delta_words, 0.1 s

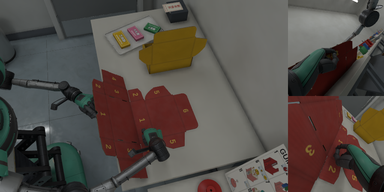R 20 1053 421, -1 100 2, -20 -2 98, 0, tips 33 78 94, 28 110 121, 5 40 64, -10 38 59, -22 37 55. L -205 973 510, 67 54 -51, -42 84 34, 0, tips 33 -78 95, 29 -108 122, 6 -40 64, -10 -37 58, -22 -38 55. Base. Camera 1842, 0 84 54, 100 0 0

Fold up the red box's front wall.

R down 8 near 1 tipnear 2t500500501i500496501m500500500r500500500l500500500 L right 34 up 34 away 12 tipaway 2 ccw 2 tipleft 4t500500500i500496498m500500500r500500500l501501501 B500500500
